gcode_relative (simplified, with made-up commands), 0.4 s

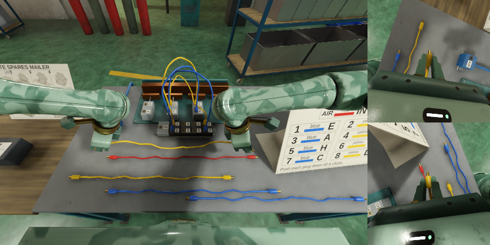R 358 -218 143, -9 -49 -87, -98 18 0, 14. L 361 288 145, -6 50 -86, 99 14 1, 14. Base. Head 0 52. Camera 123 0 574, 62 0 -78, 0 -100 0

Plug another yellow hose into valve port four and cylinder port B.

T1 G91 G1 X33.6 Y14.4 Z22.6 A22.9 B-4.5 C-9.5 S0.0
T2 G91 G1 X31.5 Y-37.5 Z21.2 A-22.9 B-3.3 C10.1 S0.0
